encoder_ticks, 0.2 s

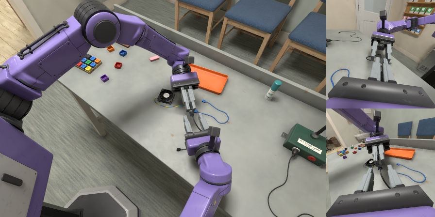R joints 68 -5 100 47 130 49 -98, 550 252 85, -6 97 -23, 100 7 0, 40. L joints 116 28 -9 70 98 -115 77, 547 295 96, 7 -97 -24, -100 -7 0, 9. Torso joints 694. Camera 437 -67 645, 3 56 -83, 99 -10 -4
2816,1991,3186,2583,3530,2606,929,40,3363,2366,1941,2845,3169,736,2925,9,694

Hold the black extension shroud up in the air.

2816,1991,3186,2583,3530,2606,929,40,3363,2366,1941,2846,3169,736,2925,0,694
